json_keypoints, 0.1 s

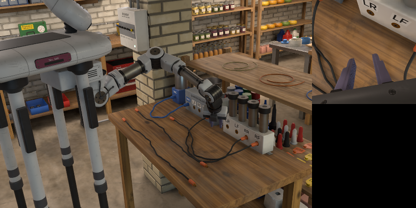R 705 -339 111, 37 22 -90, 48 -88 -2, 33. Base. Camera -484 -1316 858, 59 71 -38, 75 -66 -6
{"arm": {"points": [660.2, -365.6, 218.7, 692.1, -315.3, 111.2, 717.5, -362.1, 110.0]}, "base": [0.0, 0.0, 0.000]}

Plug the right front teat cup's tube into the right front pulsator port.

{"arm": {"points": [674.9, -308.8, 214.4, 697.1, -252.9, 107.2, 730.4, -294.5, 105.7]}}
